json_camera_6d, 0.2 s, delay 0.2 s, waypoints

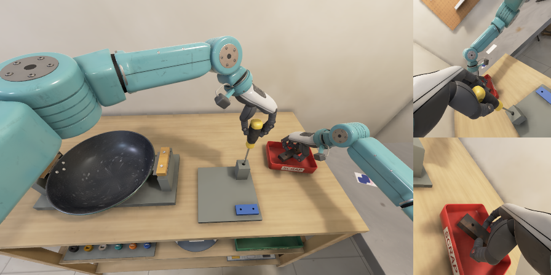R 333 67 666, 0 70 72, -46 -64 62, 13, tips 18 27 107, 18 65 108, 7 45 63. L 133 -19 466, 0 70 72, -100 3 -2, 23, tips 16 -26 124, 24 -65 126, 6 -63 126. Base. Head -3 46. Camera 560, 0 -70 -72
{"right": {"position": [0.333, 0.067, 0.666], "rotation": [-0.890, 0.325, -0.319, -0.456, -0.638, 0.621], "gripper": 0.013, "thumb": [0.018, 0.027, 0.107], "index": [0.018, 0.065, 0.108], "middle": [0.007, 0.045, 0.063]}, "left": {"position": [0.133, -0.019, 0.466], "rotation": [0.034, 0.715, -0.699, -0.999, 0.028, -0.021], "gripper": 0.023, "thumb": [0.016, -0.026, 0.124], "index": [0.024, -0.065, 0.126], "middle": [0.006, -0.063, 0.126]}, "base": [0.000, 0.000, 0.000], "head": [-0.051, 0.798]}

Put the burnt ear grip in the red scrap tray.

{"right": {"position": [0.333, 0.071, 0.671], "rotation": [-0.887, 0.329, -0.323, -0.461, -0.636, 0.619], "gripper": 0.000, "thumb": [0.018, 0.034, 0.104], "index": [0.020, 0.056, 0.104], "middle": [0.007, 0.045, 0.063]}, "left": {"position": [0.132, -0.012, 0.473], "rotation": [0.033, 0.714, -0.700, -0.999, 0.027, -0.020], "gripper": 0.008, "thumb": [0.018, -0.047, 0.119], "index": [0.022, -0.052, 0.122], "middle": [0.006, -0.055, 0.122]}, "base": [0.000, -0.001, 0.000], "head": [-0.062, 0.797]}
